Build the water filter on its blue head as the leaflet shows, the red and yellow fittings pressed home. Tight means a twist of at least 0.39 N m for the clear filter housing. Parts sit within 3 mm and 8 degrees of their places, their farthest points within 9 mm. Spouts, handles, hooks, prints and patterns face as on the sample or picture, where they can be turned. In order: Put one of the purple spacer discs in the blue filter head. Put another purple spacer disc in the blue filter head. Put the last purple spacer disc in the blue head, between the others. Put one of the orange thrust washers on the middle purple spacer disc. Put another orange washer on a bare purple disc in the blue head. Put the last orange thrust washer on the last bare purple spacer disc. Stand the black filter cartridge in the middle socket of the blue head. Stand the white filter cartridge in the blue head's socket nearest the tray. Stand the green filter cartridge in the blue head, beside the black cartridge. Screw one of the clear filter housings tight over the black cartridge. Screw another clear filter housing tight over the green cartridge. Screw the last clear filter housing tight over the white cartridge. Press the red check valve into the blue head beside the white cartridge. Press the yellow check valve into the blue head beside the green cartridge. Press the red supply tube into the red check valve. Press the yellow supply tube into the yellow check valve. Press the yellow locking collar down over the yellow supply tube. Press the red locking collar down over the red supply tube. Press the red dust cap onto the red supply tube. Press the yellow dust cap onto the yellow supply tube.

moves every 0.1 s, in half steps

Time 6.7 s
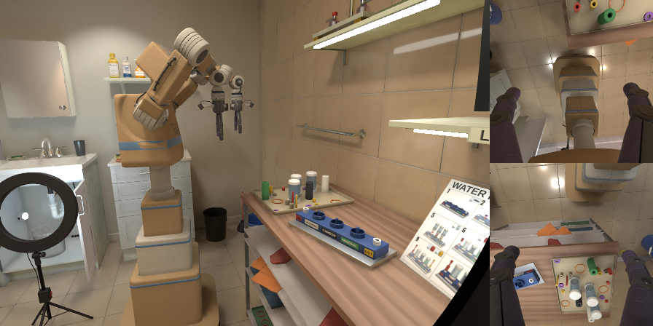C513 R471533536500600500482500598126t500426646i500574647e456454483 L489533598500600500518500402126t500575646i500426647e437460626

R497498503 L497498503
R497496503e507504502
R497488503e520508501 L496500501e507498502
R497480500e527508500 Le508492506
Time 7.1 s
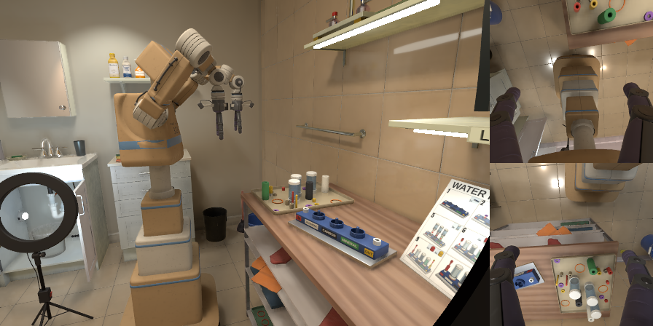C513 R471531536500600500482500598126t500426646i500574647e457455482 L489533597500600500519500402126t500575646i500426647e438459626

R497474500e528502502 Le512488508
R497468503e525496504 Le514486509
R497462503e521486506 Le516482512
R496460501e512474505 Le518480511
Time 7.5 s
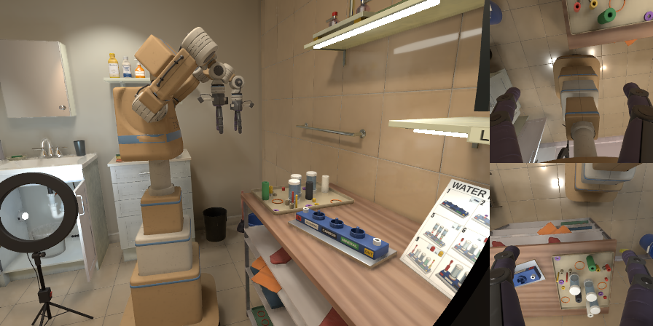C513 R471525536500600500482500598126t500426646i500574647e462454483 L489533598500600500519500402126t500575646i500426647e440456628

R496456501e505464503 Le518480511
R497456503e501460504 Le516480510
R497458503e501462504 Le515482508
R496462501e501466504 L497498503e514484507
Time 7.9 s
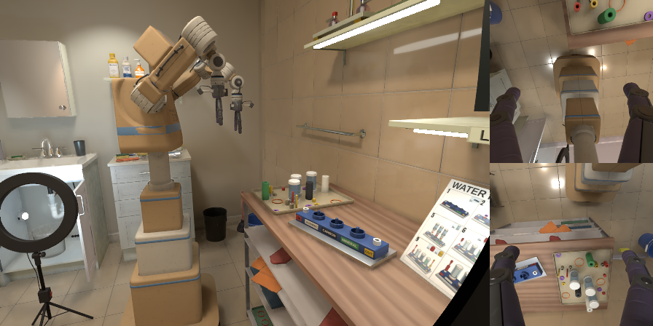C513 R471517536500600500482500598126t500426646i500574647e462446483 L489533598500600500519500402126t500575646i500426647e443451630

R496468501e501470502 Le512486505
R496474501e501478502 L497496503e510490502
R497482503e501486504 Le506494500
R497490503
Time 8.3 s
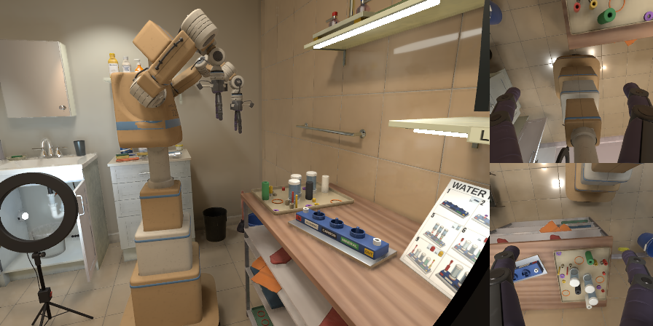C513 R471512536500600500482500598126t500426646i500574647e462441483 L489533598500600500518500402126t500575646i500426647e445448631

hold
hold
B501499497
B504495487
B508490472
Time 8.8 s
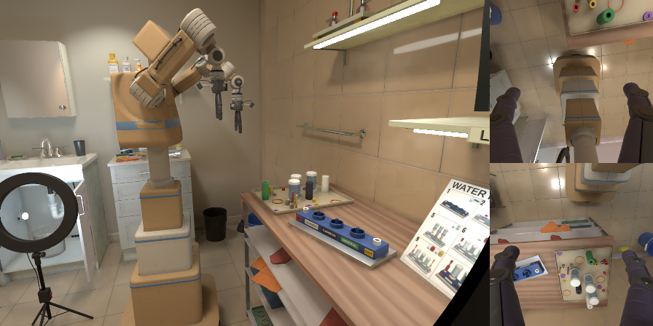C513 R471512535500600500483500599126t500426646i500574647e462440481 L490533596500600500517500401126t500575646i500426647e446448630

B512484457
B515479444
B518475433
B520472426
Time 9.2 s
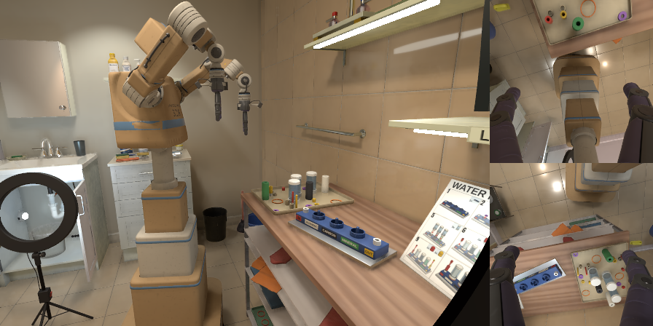C513 R473512516500600500498500600126t500426646i500574647e455440465 L500533574500600500502500400126t500575646i500426647e462448614

B520472425
B520472424
B519474430
B517477439
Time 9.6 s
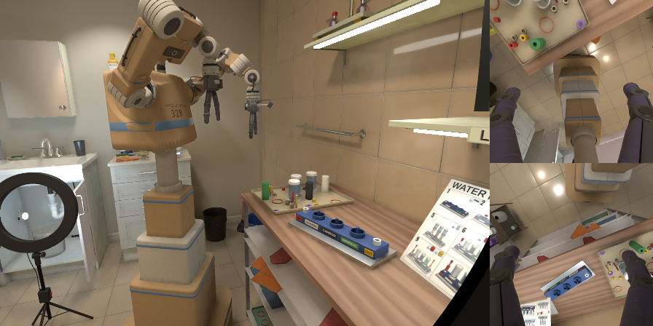C513 R469512489500600500519500598126t500426646i500574647e441440443 L508533541500600500481500402126t500575646i500426647e479448588

L497498505 B514482451
B510487465
B506493480
B503497490
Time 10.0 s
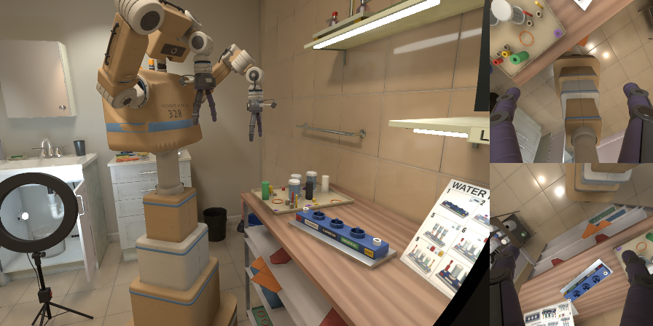C513 R466512476500600500529500596126t500426646i500574647e433440434 L510533523500600501471500404126t500575646i500426647e487448575

B506497485
B512494471
B519491455
B524489442
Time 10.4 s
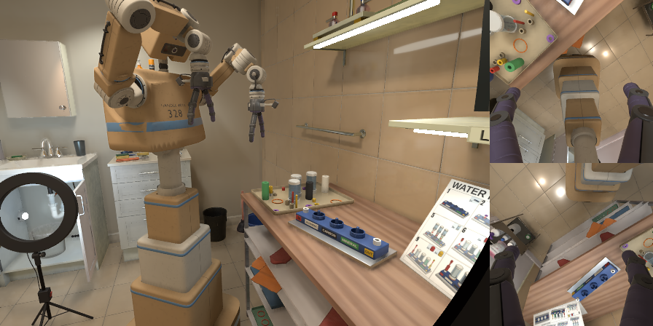C513 R464512470500600500537500593126t500426646i500574647e428440429 L512533513500600500464500407126t500575646i500426647e492449564

B528487432
B531484424
B532484423
B530485426
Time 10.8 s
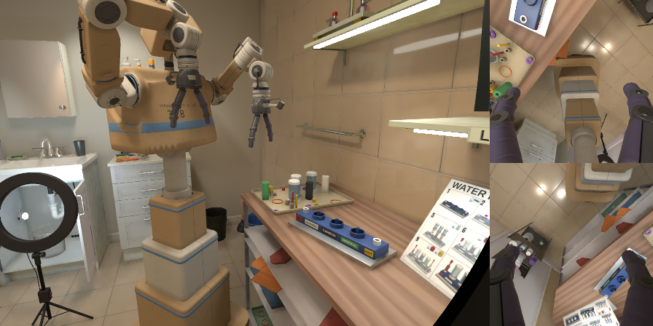C513 R458512450500600500555500584126t500426646i500574647e414440418 L513533483500600500446500416126t500575646i500426647e504448538

B529485429
B526487438
B521490451
B515493464
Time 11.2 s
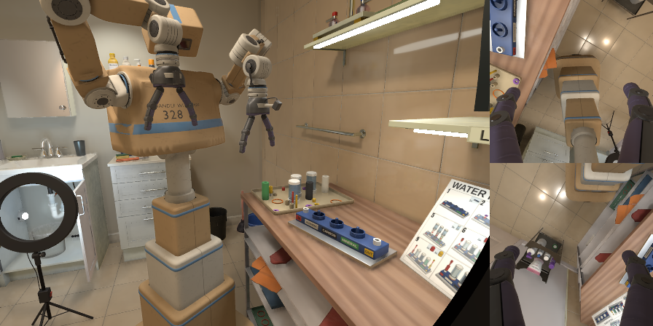C513 R448512434500600500569500573126t500426646i500574647e400440411 L509533456500600501431500427126t500575646i500426647e510448513

B507496481
hold
hold
hold
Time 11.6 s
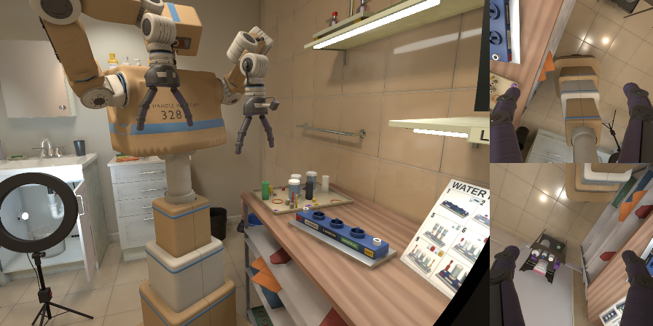C513 R446512432500600500571500570126t500426646i500574647e397440410 L507532452500600500429500430126t500575646i500426647e511448508

hold
hold
hold
hold
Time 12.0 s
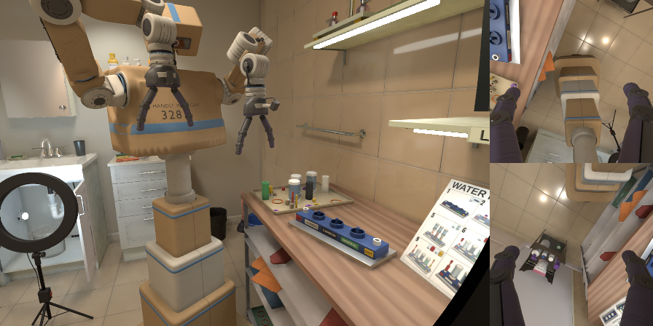C513 R446512432500600500571500570126t500426646i500574647e397440410 L507533452500600500429500429126t500575646i500426647e510448508

hold
L505500512500496500500t500493500i500507500
L510504518500490500500t500488500i500512500
R500498503 L518512530500482500500t500488500i500512500
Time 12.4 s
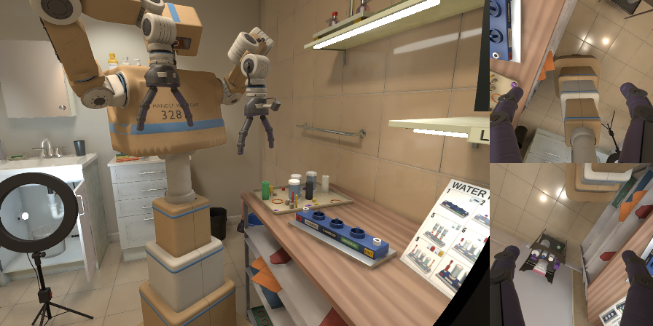C513 R446512432500600500571500570126t500426646i500574647e397440410 L508533453500600500431500427119t500568646i500432647e512448509

L527516540500476500500t500491500i500511500
L532518549500472500500t500493500i500511500
L531518550500470500500t500495500i500511500
L532520552500468500500t500495500i500511500
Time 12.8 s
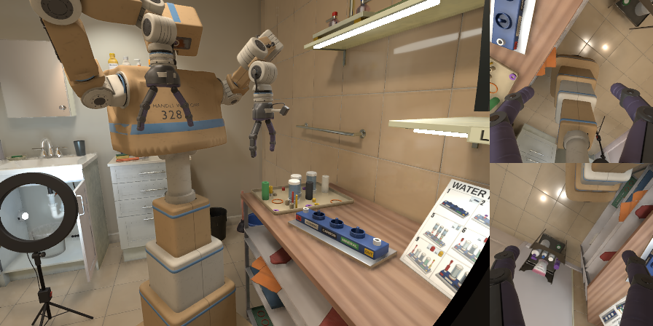C513 R446512432500600500571500570126t500426646i500574647e397440410 L514537462500600500446500416095t500557646i500446647e522449515

L534520550500468500500t500494500i500511500
L534520550500468500500t500493500i500511500
L532520549500468500500t500492500i500511500
L532518549500468500500t500492500i500512500
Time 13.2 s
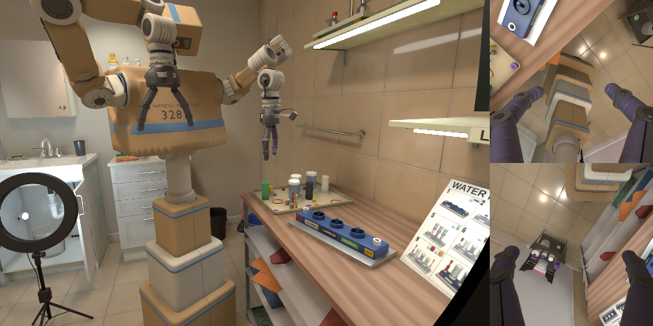C513 R446512432500600500571500570126t500426646i500574647e397440410 L521542471500600500467500406075t500550646i500458647e531452522

L532518549500470500500t500492500i500512500
L534520550502468499500t500492500i500512500
L532520549502468499500t500492500i500512500
L532520549500468500500t500489500i500513500
